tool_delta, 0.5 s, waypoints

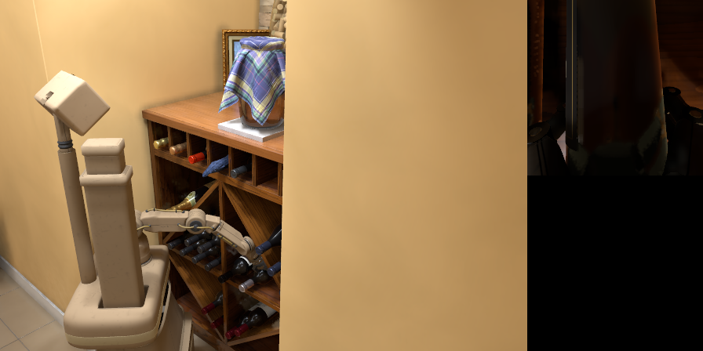R 38 1143 1617, 46 80 38, 73 -10 -67, 56, tips 0 -37 121, 10 37 123, -10 31 123. Camera 1603, 0 40 92, 100 0 0

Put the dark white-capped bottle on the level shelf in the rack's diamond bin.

R500498502500500500507t500496500i500504500m500504500
